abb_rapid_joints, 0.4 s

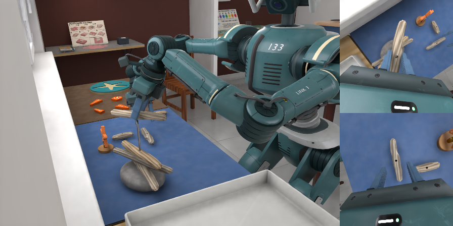R joints 85 71 -97 98 -70 67 -69, 441 -310 72, 1 42 -91, 100 -2 1, 56. L joints 77 14 -57 87 -114 94 19, 543 -9 229, 30 -30 -90, -70 -72 1, 25. Torso joints 320. Base. Camera 743 766 538, -33 -87 -37, -93 38 -5
T_ROB_R: MoveAbsJ [84.7,71.0,-97.0,98.1,-69.8,67.3,-68.8], vmax, fine, tool0;
T_ROB_R: g_MoveTo 56.1;
T_ROB_L: MoveAbsJ [77.5,14.0,-57.1,86.5,-114.2,94.3,18.6], vmax, fine, tool0;
T_ROB_L: g_MoveTo 25.4;
Set_torso [320.4];
Set_base [0.0,0.0,0.0];

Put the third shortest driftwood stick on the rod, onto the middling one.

T_ROB_L: MoveAbsJ [76.5,14.2,-57.7,86.1,-115.0,92.9,17.9], vmax, fine, tool0;
T_ROB_L: g_MoveTo 11.7;
Set_base [0.0,0.1,0.0];
